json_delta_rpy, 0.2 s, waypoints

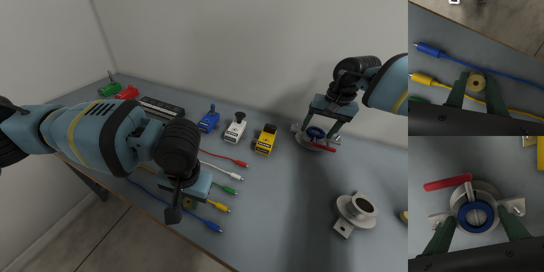R 659 -366 54, 0 0 -100, 44 90 0, 70. L 399 56 20, -1 -1 -100, 27 96 -1, 29. Base. Camera 219 5 422, 73 4 -69, 6 -100 0

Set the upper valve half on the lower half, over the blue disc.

{"right": {"position": {"x": 0.0, "y": 0.0, "z": 3.0}, "rotation": {"roll": 0.1, "pitch": -0.1, "yaw": 0.0}}, "left": {"position": {"x": 0.0, "y": 0.0, "z": 2.0}, "grip": 0.16}}
